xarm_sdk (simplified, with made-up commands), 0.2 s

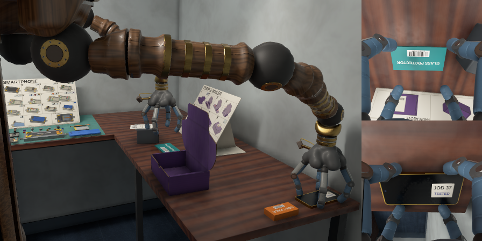R 856 -400 18, 0 0 -100, 57 -82 0, 106, tips 0 -62 179, 64 0 179, 0 64 179, -65 0 179. L 671 306 116, 0 0 -100, -60 80 0, 123, tips 0 72 179, 71 0 179, 0 -71 179, -71 0 179. Base. Camera -121 -951 538, 56 79 -25, 81 -58 1
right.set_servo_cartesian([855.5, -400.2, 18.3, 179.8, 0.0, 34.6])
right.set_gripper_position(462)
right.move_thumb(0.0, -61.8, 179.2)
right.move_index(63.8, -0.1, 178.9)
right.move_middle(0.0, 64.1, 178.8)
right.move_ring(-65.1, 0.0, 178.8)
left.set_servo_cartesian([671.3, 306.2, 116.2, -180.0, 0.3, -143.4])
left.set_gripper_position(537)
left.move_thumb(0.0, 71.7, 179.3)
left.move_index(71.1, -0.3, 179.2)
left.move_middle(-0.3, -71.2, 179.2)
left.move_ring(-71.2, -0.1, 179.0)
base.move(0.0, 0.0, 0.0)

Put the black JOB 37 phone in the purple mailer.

right.set_servo_cartesian([855.4, -399.9, 16.4, 179.9, 0.0, 34.7])
right.set_gripper_position(432)
right.move_thumb(0.0, -55.8, 179.2)
right.move_index(57.8, -0.1, 178.9)
right.move_middle(0.0, 64.4, 178.8)
right.move_ring(-58.8, 0.1, 178.8)
left.set_servo_cartesian([671.5, 306.1, 116.3, -180.0, 0.3, -143.4])
left.set_gripper_position(539)
left.move_thumb(0.0, 72.0, 179.3)
left.move_index(71.5, -0.3, 179.3)
left.move_middle(-0.3, -71.6, 179.3)
left.move_ring(-71.6, -0.1, 179.0)
